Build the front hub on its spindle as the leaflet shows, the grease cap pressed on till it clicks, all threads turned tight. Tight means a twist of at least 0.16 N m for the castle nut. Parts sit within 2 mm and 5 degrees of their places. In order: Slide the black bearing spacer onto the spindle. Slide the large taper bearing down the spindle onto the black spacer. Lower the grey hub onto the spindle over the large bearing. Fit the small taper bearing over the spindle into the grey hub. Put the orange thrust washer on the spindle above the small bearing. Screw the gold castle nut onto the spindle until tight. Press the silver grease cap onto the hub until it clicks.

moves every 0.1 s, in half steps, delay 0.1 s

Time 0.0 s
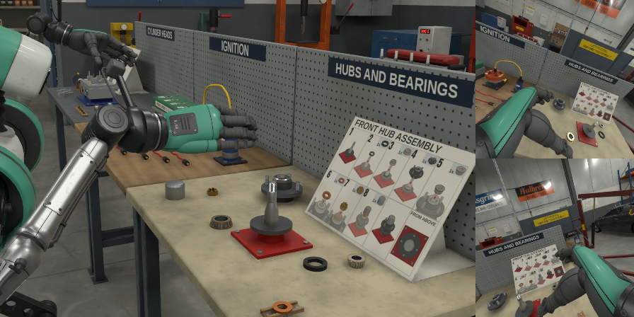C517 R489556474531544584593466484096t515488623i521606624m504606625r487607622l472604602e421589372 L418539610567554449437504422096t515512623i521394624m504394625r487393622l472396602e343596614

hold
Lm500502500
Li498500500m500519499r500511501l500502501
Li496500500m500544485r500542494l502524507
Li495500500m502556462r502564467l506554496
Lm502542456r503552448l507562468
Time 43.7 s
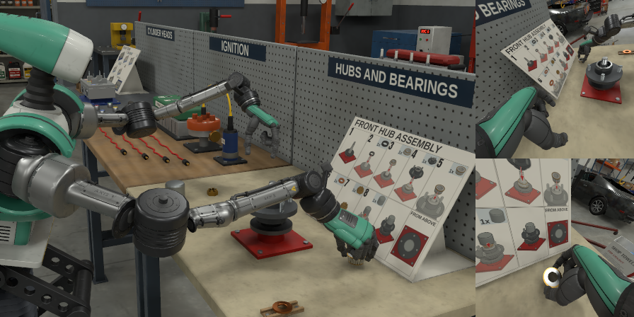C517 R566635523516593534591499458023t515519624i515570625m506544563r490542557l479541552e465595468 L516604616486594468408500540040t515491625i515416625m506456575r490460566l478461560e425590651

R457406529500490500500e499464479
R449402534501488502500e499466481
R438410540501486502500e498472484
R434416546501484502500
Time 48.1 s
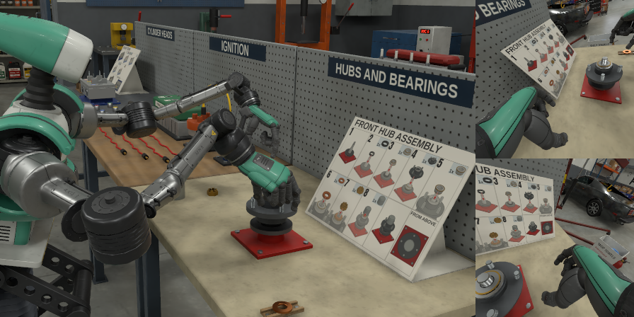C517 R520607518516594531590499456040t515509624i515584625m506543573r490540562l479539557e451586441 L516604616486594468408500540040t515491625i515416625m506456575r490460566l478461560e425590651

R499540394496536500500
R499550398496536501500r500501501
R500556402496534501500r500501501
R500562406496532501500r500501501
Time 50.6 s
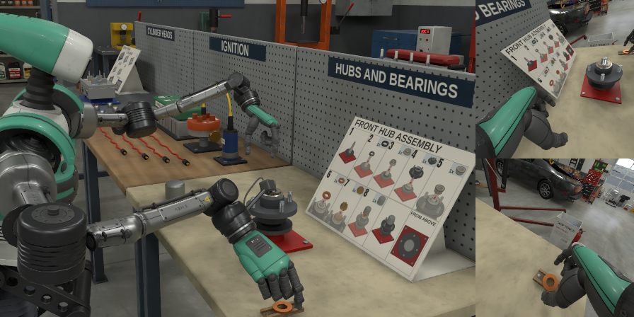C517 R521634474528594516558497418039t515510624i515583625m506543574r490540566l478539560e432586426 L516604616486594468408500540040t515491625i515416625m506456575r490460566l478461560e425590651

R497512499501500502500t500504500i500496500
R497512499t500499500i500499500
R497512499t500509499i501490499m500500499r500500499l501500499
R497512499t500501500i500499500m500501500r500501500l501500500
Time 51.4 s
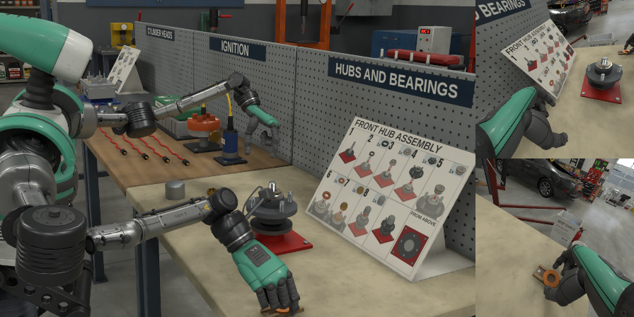C517 R520639474527595517558498418026t515518624i515574625m506544574r490540566l479539559e432586426 L516604616486594468408500540040t515491625i515416625m506456575r490460566l478461560e425590651

R500512500
R500512500
R500500500
hold
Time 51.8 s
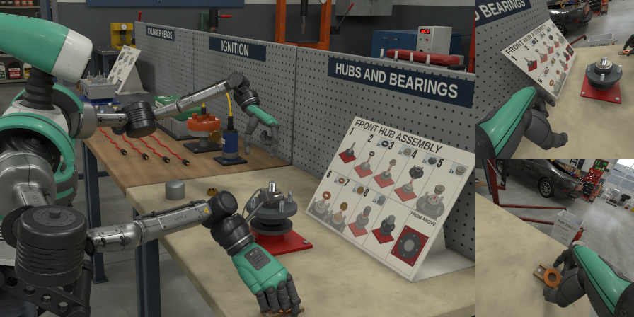C517 R520640474528595517558498419029t516516624i515577625m506543575r490540566l479539560e432587426 L516604616486594468408500540040t515491625i515416625m506456575r490460566l478461560e425590651

Rt499499501
hold
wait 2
R498498501t500502500i500499501
Rt500508500i500494501
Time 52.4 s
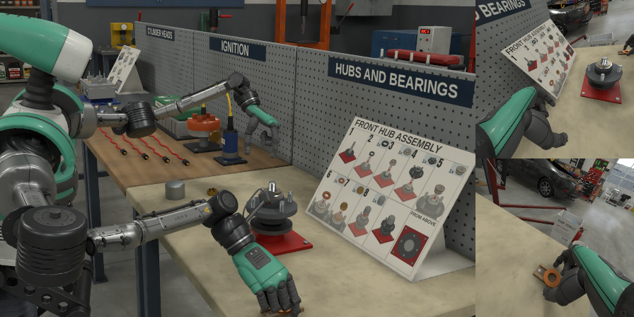C517 R521640474527595517558498418029t515516625i515577625m506543575r490540566l479539560e432587427 L516604616486594468408500540040t515491625i515416625m506456575r490460566l478461560e425590651

R500496500t500505499i500490500
Rt500505500i500494500
Rt500504500i500495500
Rt500505499i500496499m500500499r500500499
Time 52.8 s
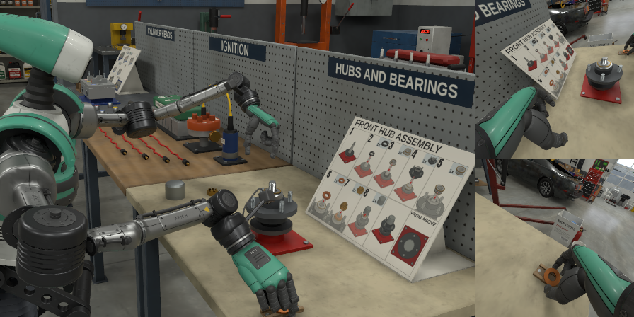C517 R521639474527595517558498418021t515521624i515571626m506543574r490540566l479539560e432587426 L516604616486594468408500540040t515491625i515416625m506456575r490460566l478461560e425590651

Rt500509498i501490498m500500497r500500497l500500498
Rt501513497i502486496
Rm500500497r500500497l501500497
Rt501514497i501486497m500500497r500500497
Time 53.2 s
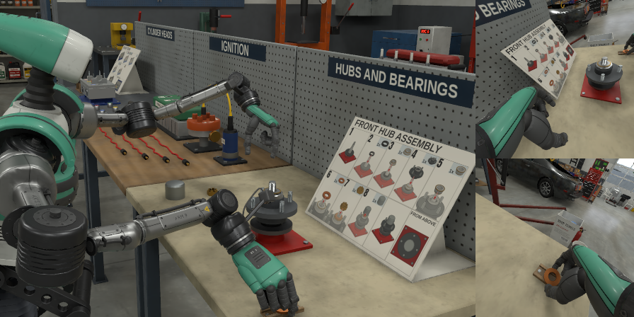C517 R521639474527595517558498418019t515523624i516569625m506543572r490540564l479539558e432587426 L516604616486594468408500540040t515491625i515416625m506456575r490460566l478461560e425590651

Ri501487497m500500497r500500497l501500498
Rm500500497r500500497l500500498
R498496501
R499478503m500500497r500500497l500500498
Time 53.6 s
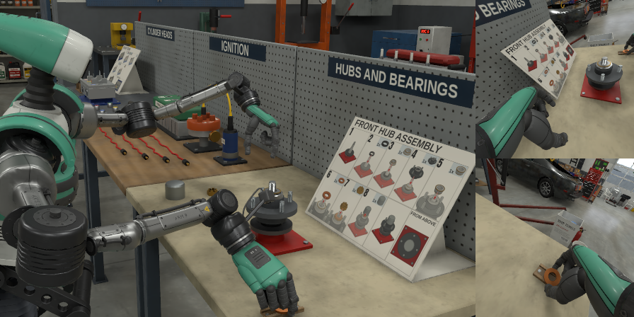C517 R521639474527595517558498418019t515523624i515569625m507543568r490540561l479540555e432587426 L516604616486594468408500540040t515491625i515416625m506456575r490460566l478461560e425590651

R499456509502498499500
R501438525502494499500m500500497r500501497l500501498
R500426545500488500500
R501422566500484500500
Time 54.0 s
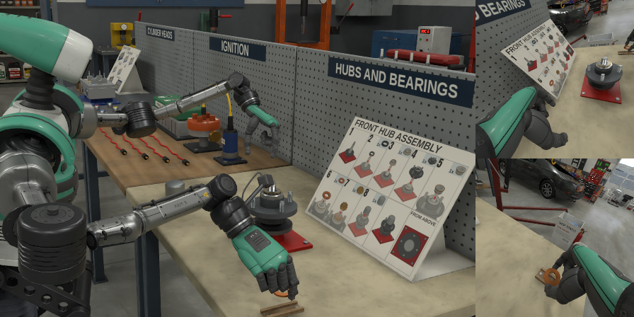C517 R520630477527594518560498420019t515523624i515569625m507543565r490540558l479540553e432586427 L516604616486594468408500540040t515491625i515416625m506456575r490460566l478461560e425590651

R502420580500480500500m500501498r499501499l500501499
R501424589500478500500
R500430594500476500500e552496538
R500438598500474500500m500501499r500502499l500501499
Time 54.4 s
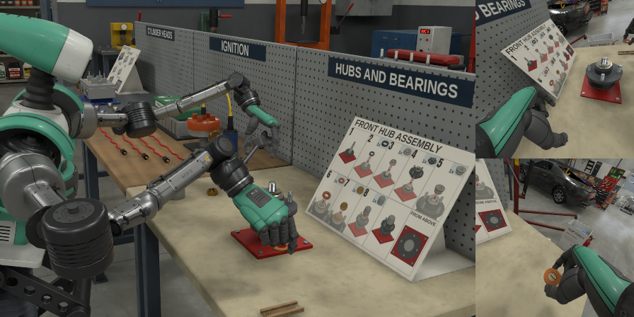C517 R520615494525595521571498429019t515523624i515569625m507544563r490541557l478541552e440586432 L516604616486594468408500540040t515491625i515416625m506456575r490460566l478461560e425590651

R501444602500472500500
R502456608500472500500
R502464610502472499500
R501470613502472499500e551494564
